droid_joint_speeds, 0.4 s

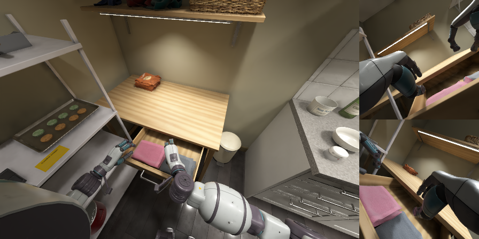R joints 35 27 -77 125 -37 -66 67, 458 139 866, 51 22 -83, 77 33 55, 42, tips 21 27 153, 30 90 155, 6 90 155. L joints -28 30 15 117 -20 18 52, 434 376 848, 75 -22 -62, -60 16 -79, 30, tips 22 -33 153, 30 -84 154, 6 -83 154. Torso joints 532. Base. Head 12 48. Camera 151 16 1507, 66 14 -74, 21 -98 0

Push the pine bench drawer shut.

[0.02, 0.26, 0.10, 0.11, -0.03, 0.10, 0.13, 0.63, 0.000, -0.003, 0.000, 0.000, 0.002, 0.000, 0.000, 0.004, 0.000, 0.12, -0.15, 0.06, -0.38, 0.09, 0.97, -0.16, 0.79, 0.000, -0.006, 0.000, 0.000, 0.010, 0.000, 0.000, 0.004, 0.002, -0.002, 0.000, 0.000, 0.000, 0.00, 0.00]
